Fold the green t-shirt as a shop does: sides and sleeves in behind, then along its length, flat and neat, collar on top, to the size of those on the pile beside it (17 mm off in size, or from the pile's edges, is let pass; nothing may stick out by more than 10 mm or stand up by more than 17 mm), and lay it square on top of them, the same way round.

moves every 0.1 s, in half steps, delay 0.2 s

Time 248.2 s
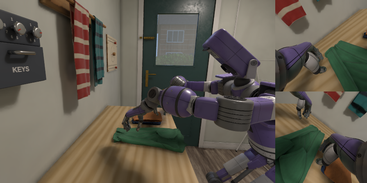C512 R539580468500600494400500498031t514524625i521569625m504570625r487570621e593547540 L496582421495599509596508473028t515475625i521432625m504432625r487431622e572535353

R516510475
R524514465500504502500
R530520454500506502500
R535524449500506502500
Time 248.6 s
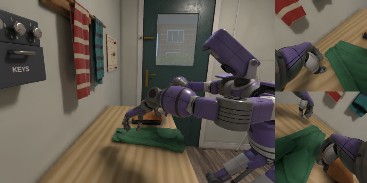C512 R541581464500600494400500499031t514524625i521569625m504570625r487570621e591548538 L496582421495599509596507473028t515475625i521432625m504432625r487431622e572535353

R534528445500506500500
R534530445500506500500e468514449
R531534447500506500500
R528536454500504502500
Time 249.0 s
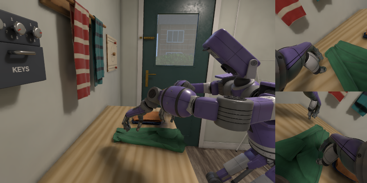C512 R548587453498600494400499504031t514524625i521569625m504570625r487570621e585552531 L496582421495599509596507473028t515475625i521432625m504432625r487431622e572535353

R523538461
R516538468
R510536478
R509536482
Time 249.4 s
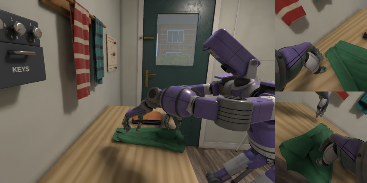C512 R553594444497600495400498506031t514524625i521569625m504570625r487570621e581556521 L496582421495599509596507473028t515475625i521432625m504432625r487431622e572535353

R506532489
R501526496e501508496
R500520500
R500516500
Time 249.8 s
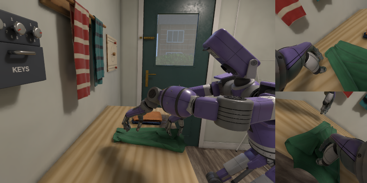C512 R555601441498600495400498506031t514524625i521569625m504570625r487570621e580561517 L496582421495599509596507473028t515475625i521432625m504432625r487431622e572535353

R500512500
Rt501502500i500498500m500498500r500498500
R496502501t501507499r500494500
R492500501t501514497i500494499m500496499
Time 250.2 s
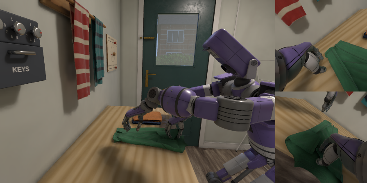C512 R555604441498600495400498506031t514524625i521569625m504570625r487570621e580562517 L496582421495599509596507473028t515475625i521432625m504432625r487431622e572535353

R490500502t502522493i500488497m500493498r500495500
R492500500t502524491i499486496m500492497r500497500
R492500500t502518493i499489497m500493498r500497500
R492500500t501510497r500497500
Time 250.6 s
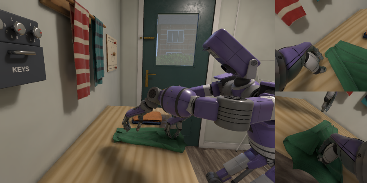C512 R553604441498600495400498506004t516542620i521560623m504563624r487564621e581562518 L496582421495599509596507473028t515475625i521432625m504432625r487431622e572535353

Rt501506498i500493498m500498500r500497500
R498500500t500502500i500495499m500499501r500496500
Rt500499501i500496499
Rt500498501
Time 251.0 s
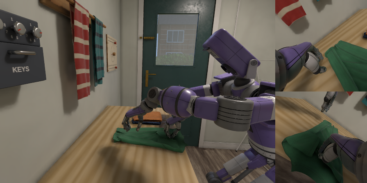C512 R552605441498600495400498506000t516545620i520560624m504559623r487560621e580562518 L496582421495599509596507473028t515475625i521432625m504432625r487431622e572535353

Rt500497501i500499500r500498500
Rt500496502i500501501m500500501
Rt500498501i500500501
Rt500505498i500496499m500498499
Rt501513495i500491497m500495498r500499500
Rt502520491i500488495m500494497
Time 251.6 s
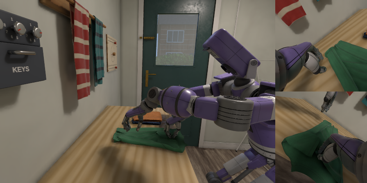C512 R552604441498600495400498506003t516541622i520558624m504559625r487556621e581562518 L496582421495599509596507473028t515475625i521432625m504432625r487431622e572535353

Rt503520491m501494498r500499500
Ri499487495r500499500
Rr500499500
Rt503517492i499488495m500494498r500498500
